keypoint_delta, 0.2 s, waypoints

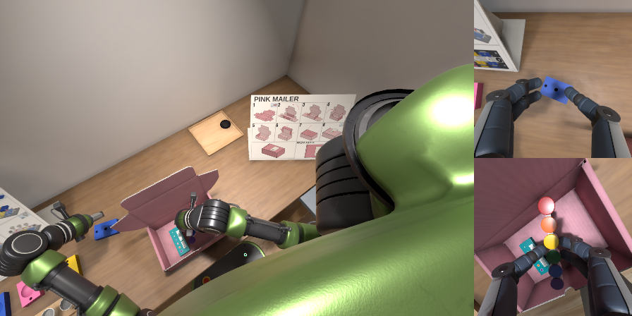R -158 750 164, -13 98 16, 99 13 5, 18, tips 0 -19 145, 12 16 147, -12 17 146. L -507 710 152, -36 88 31, 80 12 58, 35, tips 0 27 146, 12 -25 147, -12 -25 147. Base. Camera 846, 0 87 49, 100 0 0

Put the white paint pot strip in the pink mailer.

R491556500516504494487500492t500510497i500492498m500493497 L500500500504500502497499497t500501499i500500500m500500500 B500500500
